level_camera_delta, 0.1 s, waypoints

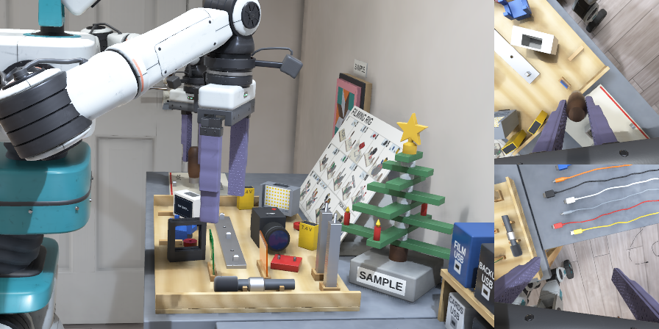R -19 283 947, 0 100 0, -24 0 -97, 128. L -111 398 1684, 0 100 0, -89 0 46, 33. Base. Camera 535, 1 24 97, 100 -5 0

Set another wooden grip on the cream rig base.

R501500500500500499500 L515501522500457500485 B500500500
